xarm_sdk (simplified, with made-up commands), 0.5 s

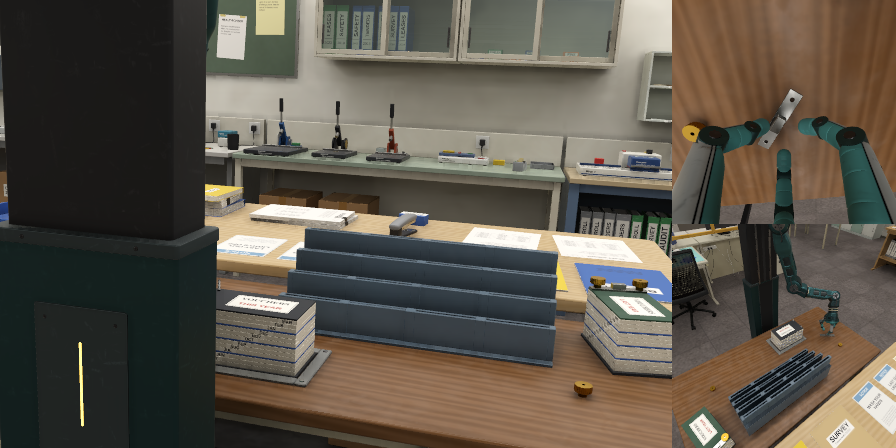R 373 214 44, 0 0 -100, -78 62 0, 40, tips 0 -28 152, 24 14 152, -25 14 152. Base. Camera -813 -439 461, 95 23 -19, 24 -97 4
arm.set_servo_cartesian([372.6, 214.1, 43.7, -180.0, 0.0, -128.6])
arm.set_gripper_position(229)
arm.move_thumb(0.0, -28.2, 152.4)
arm.move_index(24.4, 14.1, 152.3)
arm.move_middle(-24.6, 14.2, 152.2)
base.move(0.0, 0.0, 0.0)

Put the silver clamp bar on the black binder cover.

arm.set_servo_cartesian([372.6, 214.4, 33.7, -179.9, 0.1, -128.5])
arm.set_gripper_position(171)
arm.move_thumb(0.0, -21.5, 150.4)
arm.move_index(15.8, 9.5, 149.4)
arm.move_middle(-17.0, 9.6, 149.2)
